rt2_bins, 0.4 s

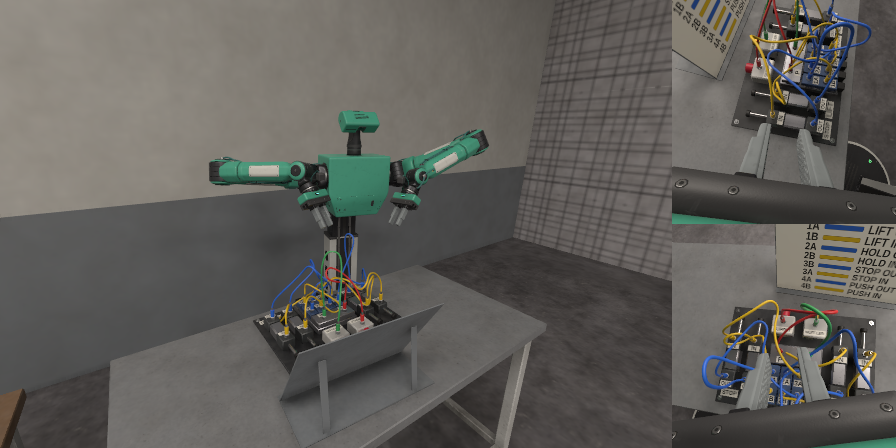R 544 -296 391, 48 30 -83, 52 -85 -1, 28. L 496 7 359, 23 -54 -81, -95 -30 -7, 28. Base. Camera 1556 -603 706, -91 31 -29, 32 95 1

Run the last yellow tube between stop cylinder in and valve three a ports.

0 138 136 137 128 129 130 191 125 130 140 130 127 126 191 128 128 128
